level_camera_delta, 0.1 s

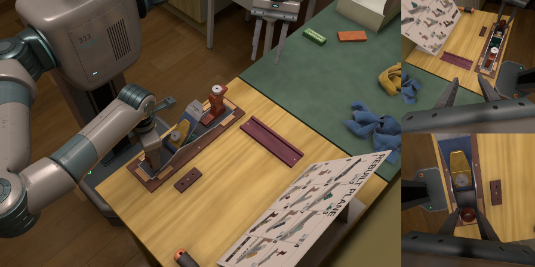R -165 901 518, 0 100 0, 45 0 -90, 51. L 174 767 779, -14 86 -48, -96 0 27, 58. Base. Camera 959, -2 83 55, 100 3 0

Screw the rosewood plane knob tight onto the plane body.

R499500501500432500500 L500500500 B500500500
